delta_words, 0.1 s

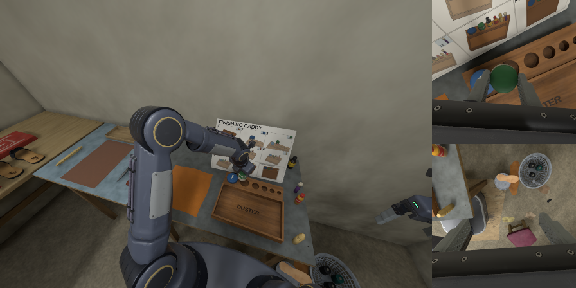R 552 464 140, 0 100 0, 96 0 -27, 110. L 137 596 426, 25 94 23, 67 0 -74, 42. Base. Camera 723, 0 69 72, 100 0 0

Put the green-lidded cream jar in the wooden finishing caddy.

R right 0 L right 16 down 26 near 6 cw 1 close 6 B500500500
